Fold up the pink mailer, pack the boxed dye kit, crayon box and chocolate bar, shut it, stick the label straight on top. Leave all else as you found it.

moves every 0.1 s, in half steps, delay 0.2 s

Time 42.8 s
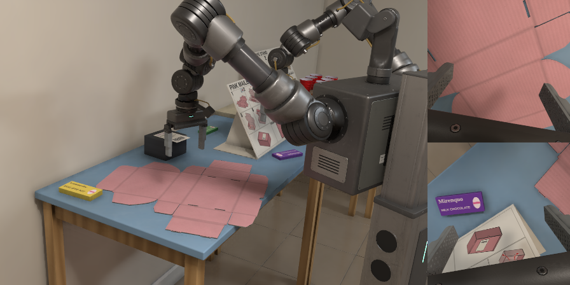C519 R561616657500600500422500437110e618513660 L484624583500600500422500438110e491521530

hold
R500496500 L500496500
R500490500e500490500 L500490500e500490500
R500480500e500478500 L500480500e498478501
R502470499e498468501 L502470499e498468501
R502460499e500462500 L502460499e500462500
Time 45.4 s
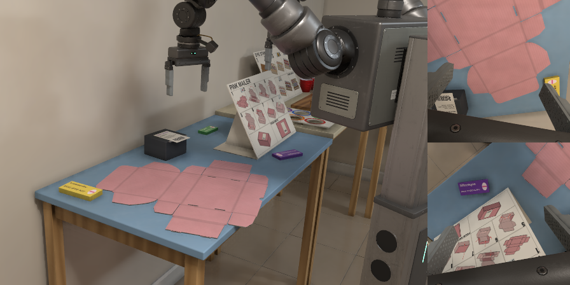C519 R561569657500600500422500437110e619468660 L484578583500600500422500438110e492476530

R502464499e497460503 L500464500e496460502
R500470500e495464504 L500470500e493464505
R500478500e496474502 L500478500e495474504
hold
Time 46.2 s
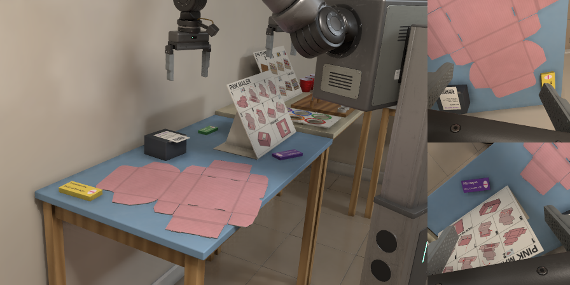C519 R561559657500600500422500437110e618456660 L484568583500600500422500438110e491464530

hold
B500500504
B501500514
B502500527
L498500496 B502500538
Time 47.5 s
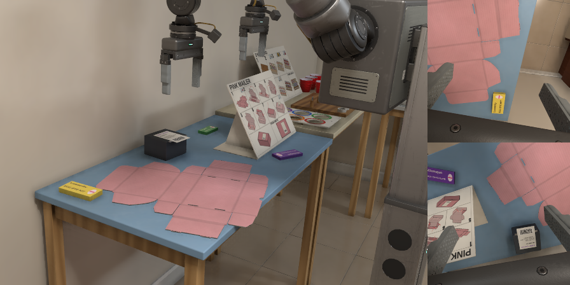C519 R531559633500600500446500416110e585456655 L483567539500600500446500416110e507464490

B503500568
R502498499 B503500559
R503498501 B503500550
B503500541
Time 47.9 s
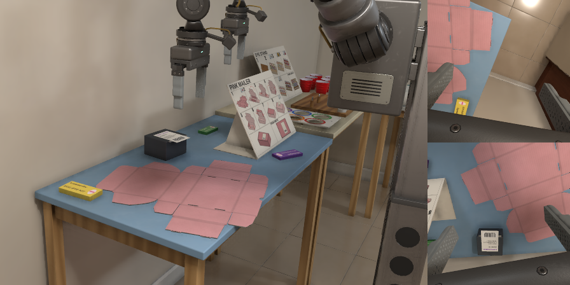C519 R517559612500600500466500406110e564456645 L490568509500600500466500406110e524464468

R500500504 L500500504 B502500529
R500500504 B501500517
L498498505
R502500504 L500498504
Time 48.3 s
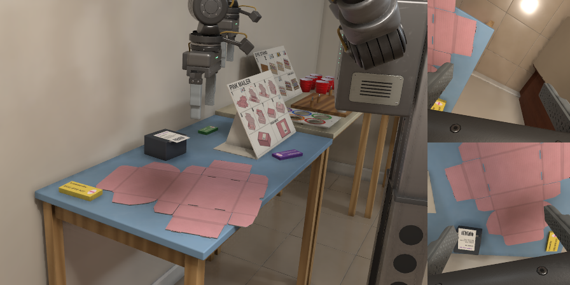C519 R511559599500600500478500402110e554456638 L497567493500600500478500402110e536464457

R502500504
hold
hold
hold
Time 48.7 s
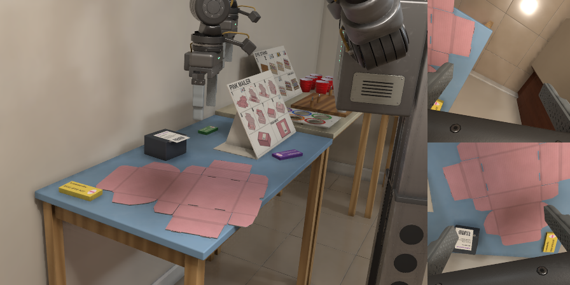C519 R510559598500600500479500402110e553456637 L498567493500600500479500402110e537464456

hold
hold
hold
L500500500
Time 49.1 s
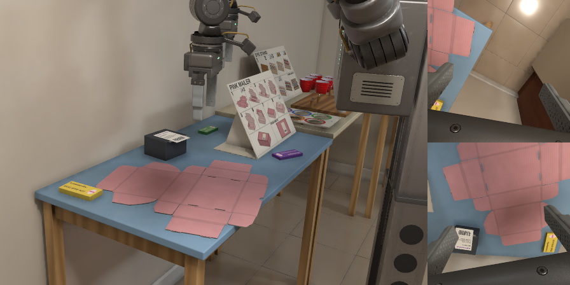C519 R510559598500600500479500402110e553456637 L498568493500600500479500402110e537464456

L499498492501498502500
L498498481503498503500
L496498471503498503500
L496498462506496504500e528506468
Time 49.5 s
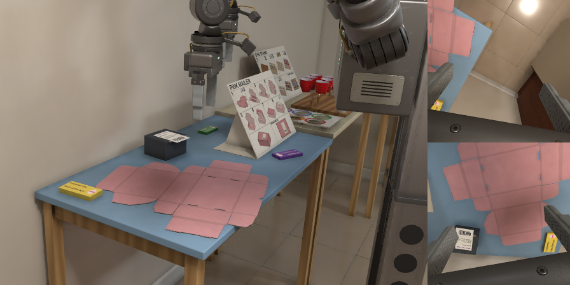C519 R510559598500600500479500402110e553456637 L497567492500600500479500402110e538464456

L497498453507494506500e536510458
L499502448510494507500e542518447
L501508443510494509500e548528440
L506514438512494508500e552536435
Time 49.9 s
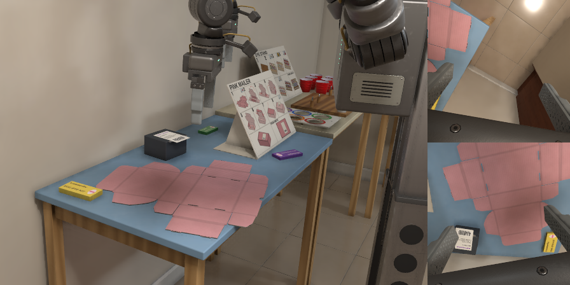C519 R510559598500600500479500402110e553456637 L497567485497600504482504402110e543466448

L508524438515494509500e553546433
L511534441517496508500e555558432
L516544452518498507500e552570434
L517558464518500507500e548584435
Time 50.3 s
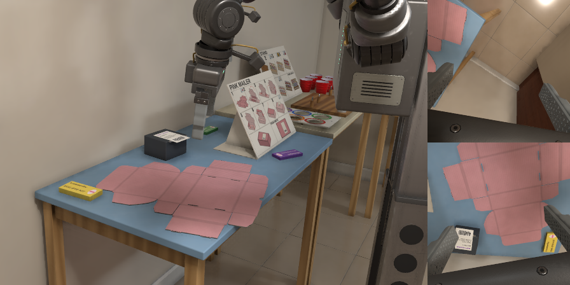C519 R510559598500600500479500402110e553456637 L497570472490599514486513402110e554474434

L515568480520504506500e538594442
L514580498523508507500e530606450
L510588518523512507500e520616456
L507596541525516507500e503630468
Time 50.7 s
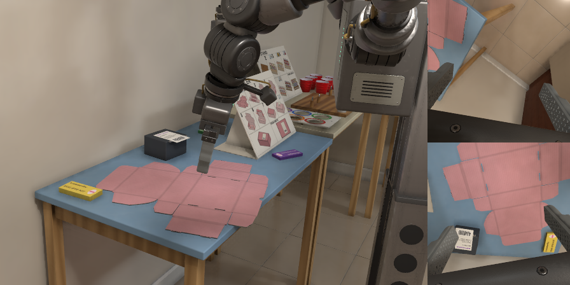C519 R510559598500600500479500402110e553456637 L501582464485595529484526405110e564492421

L497594563525520507500e486632482
L489594584523526507500
L486592602519530509500e449628514
L486588611515534509500e437618530
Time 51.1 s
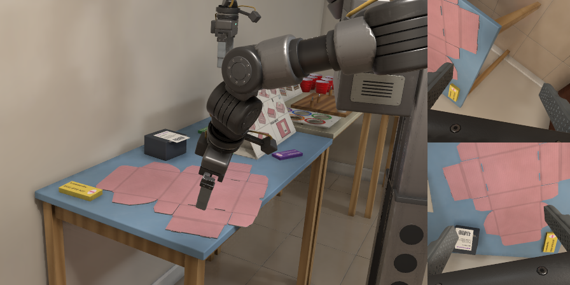C519 R510559598500600500479500402110e553456637 L502602471485587548472542414110e565518414

L484580616510540509500e418604547
L485574616504546509500e407586561
L486564618499550512500e399568573
L486554613493554514500e397550583
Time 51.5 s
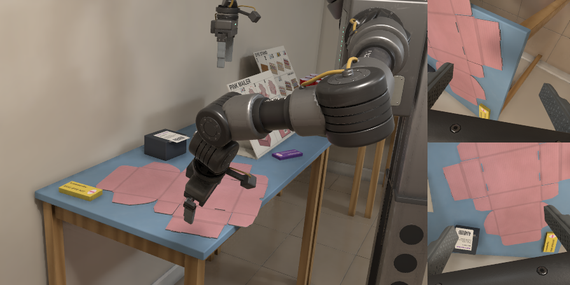C519 R510559598500600500479500402110e553456637 L499621494495579561448550430110e551544420

L487544609490558517500e394532592
L484534599487558519500e398514597
L482526584485556520500e405498601
L477518571481556521500e412482602
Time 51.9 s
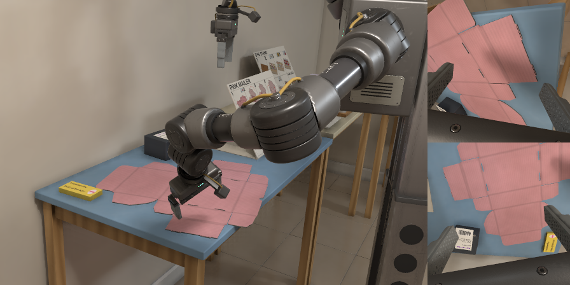C519 R510559598500600500479500402110e553456637 L496633519511582557420541456110e529556438

L473508558479556522500e422470600
L467500545477552523500e432462598
L462494532477548523500e441456594
L458488523477544523500e452450584
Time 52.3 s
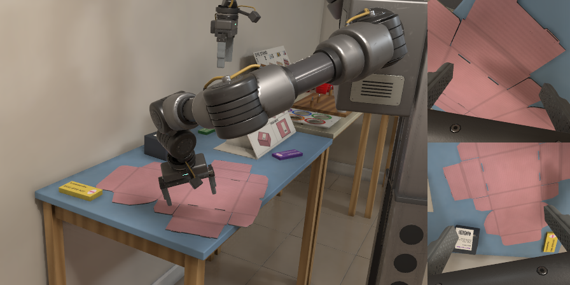C519 R510559598500600500479500402110e553456637 L491638535518590540403524490110e510553459

L457484517477540521500e461450580
L457480510478536520500e466448576
L459478505479532518500
L462478504480526515500
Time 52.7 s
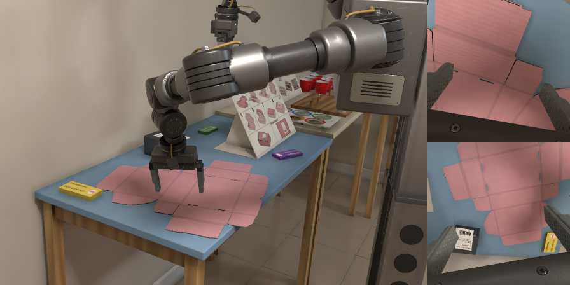C519 R510559598500600500479500402110e553456637 L482636540512597519403508521110e499543478

L469480503484520514500e489468544
L474482501489514509500e491472534
L482486499492510508500e494478522
L491494500495506504500
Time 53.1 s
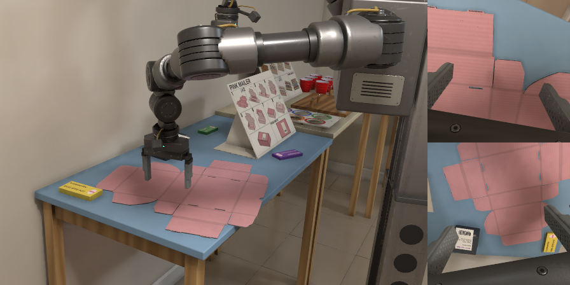C519 R510559598500600500479500402110e553456637 L474631541503600504408502539110e496535490

hold
hold
R495524513494542501460 L502500499500500500460
R490548526490584502460 L502500499500500500460
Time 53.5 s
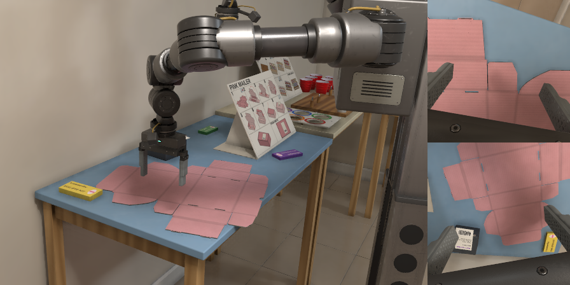C519 R510559598500600500479500402110e553456637 L471629541500600500410500544110e495532493

R487558534487600501460e458558578 L499500503500500500460
R487556536488600499460e461562576 L499500503500500500460
R488556533488602497460e470560566 L501500502500500500460
R489554529489602496460 L502500499500500500460
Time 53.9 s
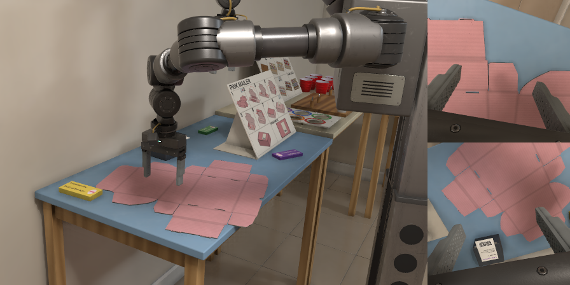C519 R509567602498600495436495423083e547463648 L471629541500600500410500544085e495532493

R491552528490602493460 L501498497500500500460
R490554531490602491460 L499498498500500500460
R488556533490600491500e484552544 L500500500500500500473
R487556534490600491500e486550539
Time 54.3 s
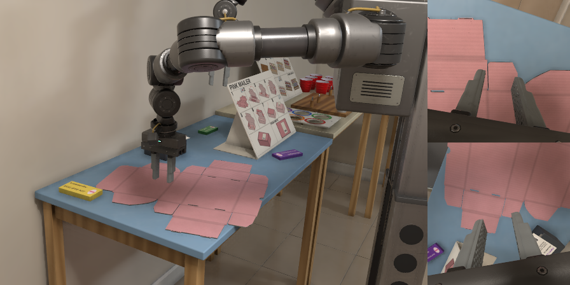C519 R506579609495599489401494489026e541476660 L471629541500600500410500544028e495532493

R488554533492602491500
R490552533493602488500
R490552531493602488500
R490554531494602487500
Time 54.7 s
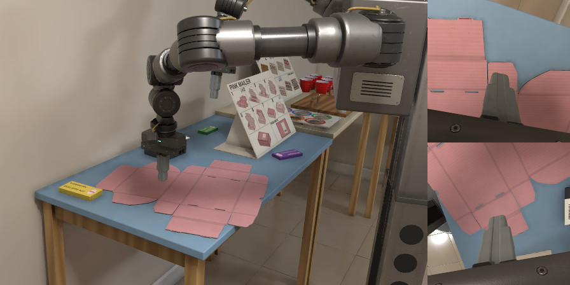C519 R504591616493599486419503559000e538487669 L471629541500600500410500544000e495532493

R488554533494602487500e493548518
R490552533496600486500
R490552533497600488500
R491554534499602487500
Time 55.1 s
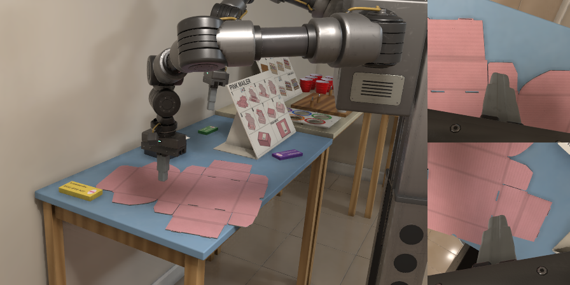C519 R501603623493599487483512598000e536499675 L471629541500600500410500544000e495532492

R491554534499602487500
R491552534501600488500e493548505
R491554534503602488500e491550500
R490554533504602489500e492552497 L500500500
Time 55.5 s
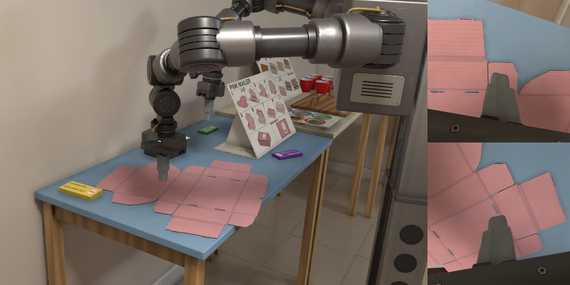C519 R499614631494599491555511583000e535511678 L471629541500600500410500544000e495532492

R491554534507600490500e492550492
R493552534509594490500
R496530521506560493500
R501510506502522499500
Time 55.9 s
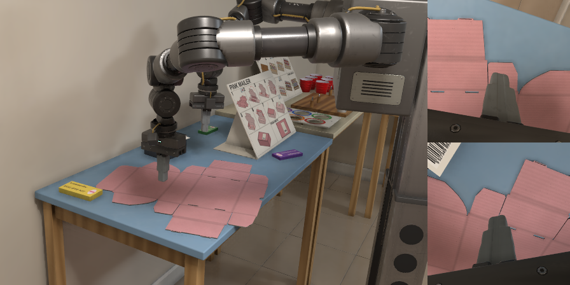C519 R497626638498600497597503523000e533522678 L471630541500600500410500544000e495532493

hold
R501498497
hold
hold
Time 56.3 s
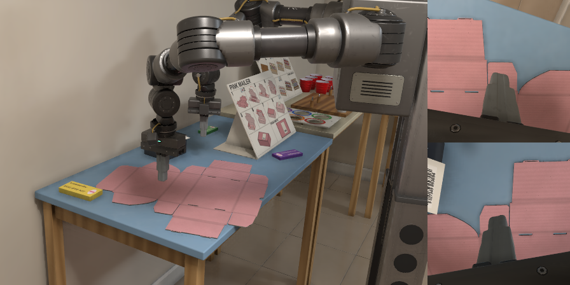C519 R497630641500600500600500496000e533526677 L471629541500600500410500544000e495532493

hold
R498498501
hold
hold
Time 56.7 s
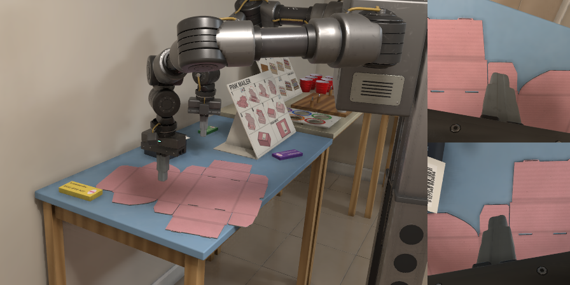C519 R497630641500600500600500496000e533526677 L471629541500600500410500544000e495532493

hold
R499532498 L500532500
R501564497 L500562500
R502578499 L502578499
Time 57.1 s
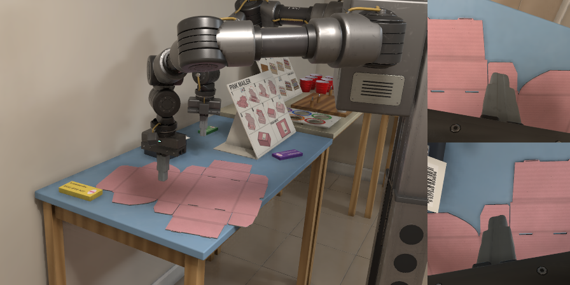C519 R496630641500600500600500496000e533526677 L471630541500600500410500544000e495532493

R498576501 L501576502500498500500
R500576500 L503576501
R502572499 L501570502
R502556499 L501556502
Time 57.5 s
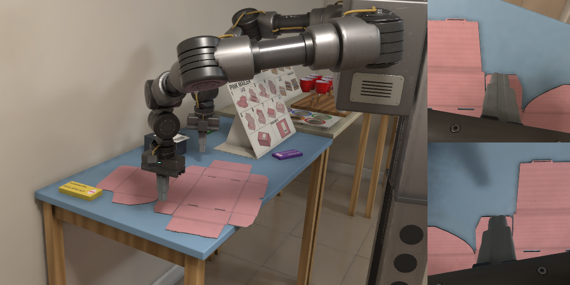C519 R496646640500600500600500496000e532537674 L471646541500600500410501543000e496542496

R501538497500500500500e497522484 L500538500
R500522496 L501522502
R498512496 L502512504
R497504488 L505504511
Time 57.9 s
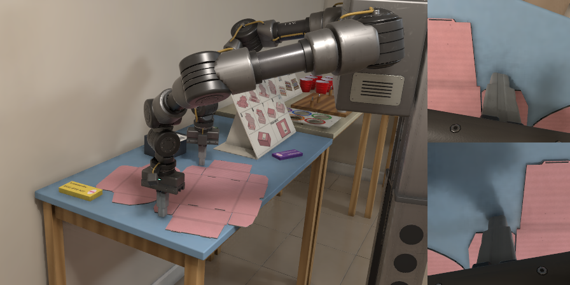C519 R497657640501600500600499497000e532546670 L472657541500600500410500543000e497551499

R496502480 L506502519
R496496480 L504496518
R495488485 L500490515
R494476481 L503478516e495480502
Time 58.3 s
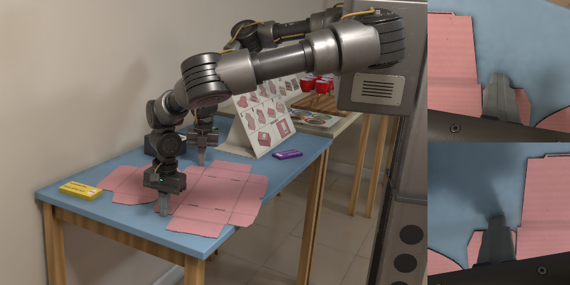C519 R496658639500600501600500496000e531547668 L472657543500600499410500543000e497552501

R495466478 L507466521
R497458473 L508456527
R494454466 L509454535
R489456455 L509456546
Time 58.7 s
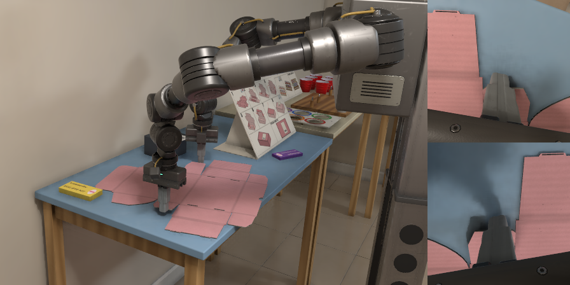C519 R496653638501600502600499496000e530544668 L472652543499600497410501543000e496548501

R487462447492498501500 L513464553507502497500
R486474438484498503500 L515476563517502495500
R485492437476498504500 L515492568525502493500
R482506440472500506500 L514510566530500493500
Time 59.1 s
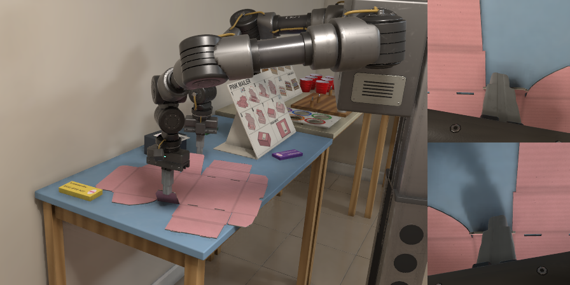C519 R494643630499600499600501497000e529538667 L474642551500600500410500543000e495542503

R484518439472500506500e506528504 L515522563528500494500
R486532443482500504500e497532479 L517544569520500496500
R482544453 L515570563
R480552465 L511594545
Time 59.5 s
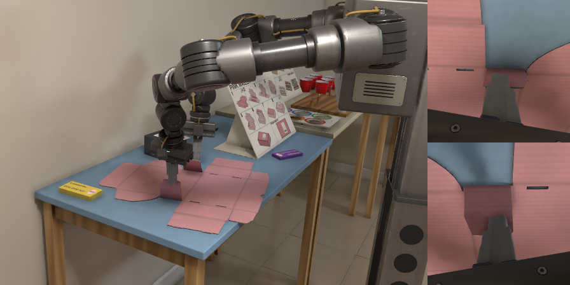C519 R492644616495598481600504497000e529542667 L477640563503598520410494543000e496544500

R489504509 L486508498499500498510
R495480518 L481462497506500499505
R502478505 L494462496
R513494494
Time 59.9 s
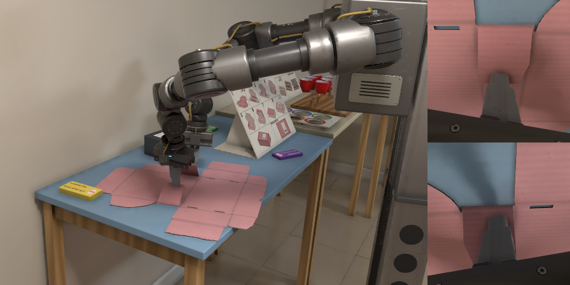C519 R489649614496598480600503496000e529547662 L476643572505597524410494543000e497550506

R508494503
hold
hold
hold
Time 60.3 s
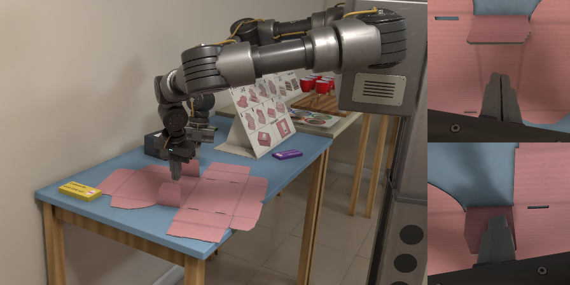C519 R491648613495598480600504496000e529545664 L478641572505597524410494543000e496547504

hold
hold
hold
hold
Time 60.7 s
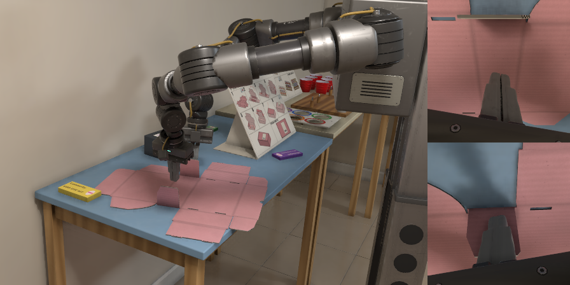C519 R490648613496598480600504496000e529545664 L478642571505597524410494543000e496547504

R498502501 L498502501
hold
hold
hold
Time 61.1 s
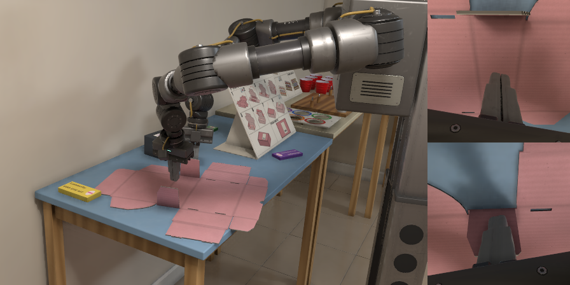C519 R490648613496598480600504496000e529545664 L477642572505597524410494543000e496547504

L504484465496498500500
L504468430490498502500e495464450
L494468407488498503500
L486480403487498501500
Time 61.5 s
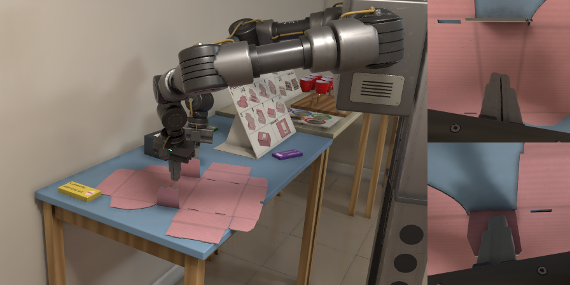C519 R490648614496598480600504496000e529545664 L478640567505597522409495542000e496546502

L482498410489500500500
L484516428494500501500
L489538461
L498550495498500501500
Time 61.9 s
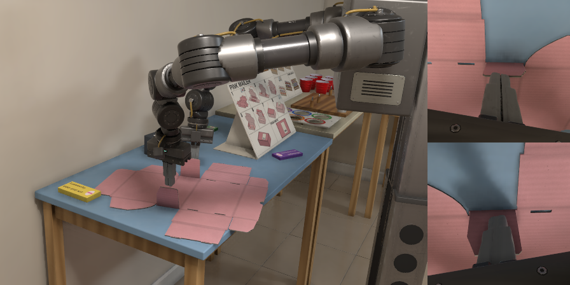C519 R490648613496598480600504496000e529545664 L475637548503599514409497542000e496540490

L508538527500500500500
R500500500 L511514550504500500500
R500498496500498500500 L513504560508500499500e497506532
R500498489500496500500 L514506562510500498500
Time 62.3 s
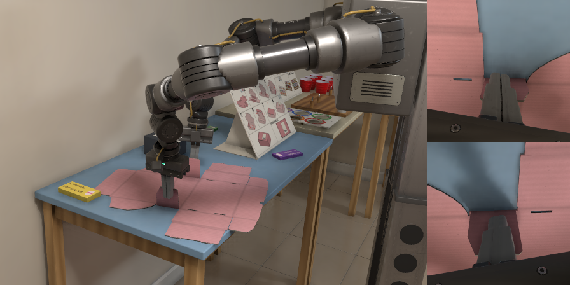C519 R490648613496598480600504496000e529545664 L475645548503599514409497542000e497545490

R497506473 L513518555508500499500
R494520461 L513530549
R492530462 L509540540
R494536472 L506542528
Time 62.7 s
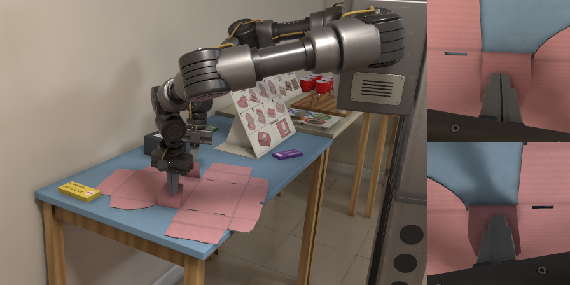C519 R489649610496598480600504498000e528545662 L478648561504598520409496542000e497548497

R497532484 L505536515
R499522492 L501524508
R499512498 L501514502
R500502500 L500506500
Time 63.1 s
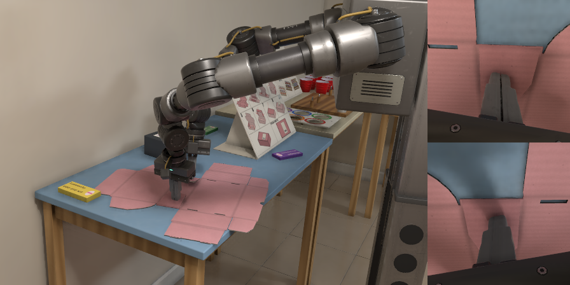C519 R488656605496598480600504498000e527551654 L479655566504598520409496542000e498554504

R502480504502500499500 L499484494496500500500
R501454513508500499500 L497456484492500501500
R507436536514500498500e489438516 L491436460486500504500
R519436559520500496500 L491436434480500504500
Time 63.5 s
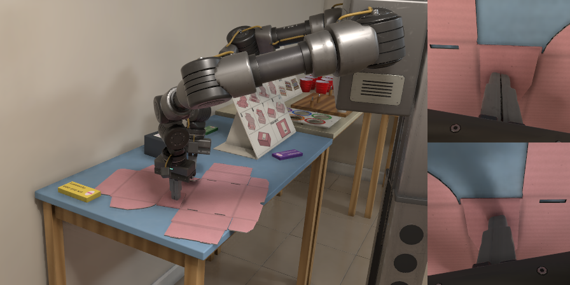C519 R488653605496598482600504498000e527551654 L479653565504598518409496542000e498554505

R543458577520500496500 L504460409480500504500
R564488581517500495500 L523488398482500504500e500476441
R585504565514500496500 L548504407487500501500e506488434
R598506540509500496500 L569504424492500501500e510496434
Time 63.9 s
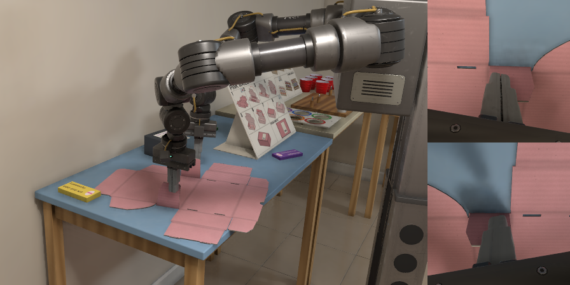C519 R495642618498600495600502499000e527539660 L479643549500600505409498542000e496544498

R608506516504500498500 L589506439e514508442
R612504501 L600506449e515510445
R611506495 L603504457
R607506495e509516511 L600504458499500498500
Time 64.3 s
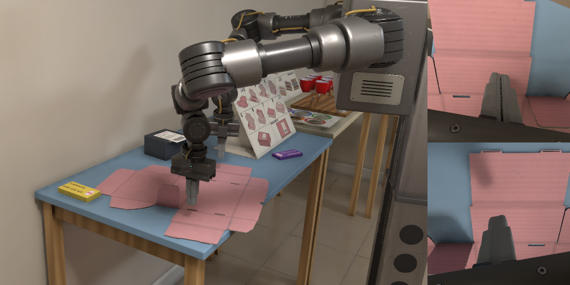C519 R516644625499600500600501499000e531538672 L494644534499600500409499542000e498543483

R607506495e507518506 L600508458
R602504494e505522502 L594506461
R565504498 L559502476
R523502498
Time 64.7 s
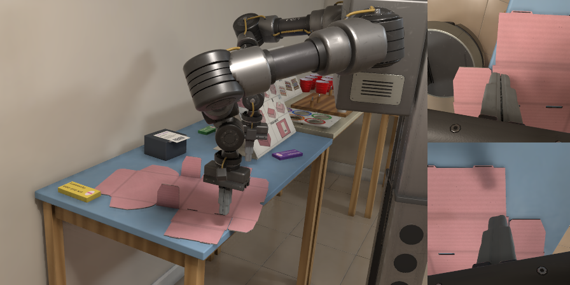C519 R539645624499600500600501499000e533542676 L516645525499600500409499542000e501546474

L500502500
hold
R498500501
hold
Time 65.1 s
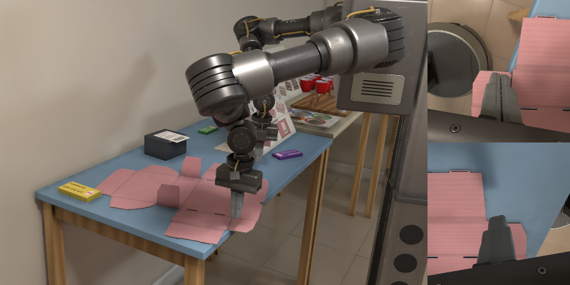C519 R544645624500600500600500499000e534544676 L521645523500600500409500542000e503548472

R503498501
R503500501
hold
hold
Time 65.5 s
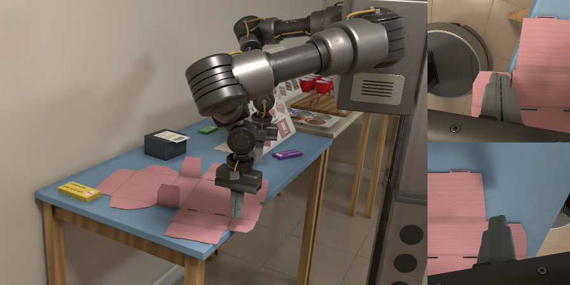C519 R545645624500600500600500499000e534544676 L521645523500600500409500542000e503548472

hold
hold
R504516494 L500516496500502500500
R505532487500502500500 L499532494
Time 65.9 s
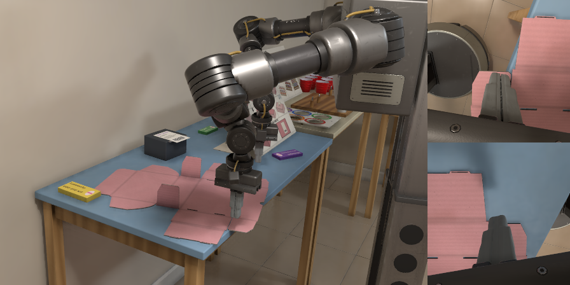C519 R545645624500600500600500499000e534544676 L521645523500600500409500542000e503548472

R504540485 L500540491500502500500
R504540485500502500500 L499540492
R502536490500502500500 L500542496500502500500
R500530496 L500540500
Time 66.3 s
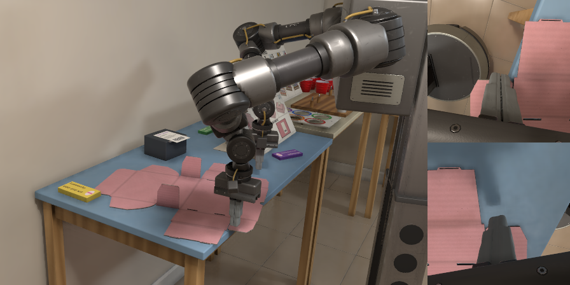C519 R545652622500600500600500498000e534549674 L521652522500600500410500543000e504552471

R499522498 L501530502
R501514497 L502518504
R497506488 L503508512
R496500480 L506500519
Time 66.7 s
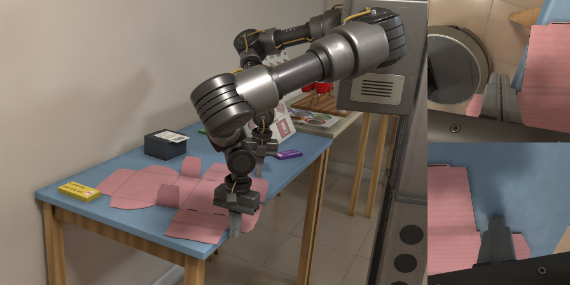C519 R546658620500600500600500497000e535555672 L521659522500600500410500544000e506557471

R496496482 L505492515
R495488485 L502486514
R495476483 L503476516
R496466480e486472489 L504466520
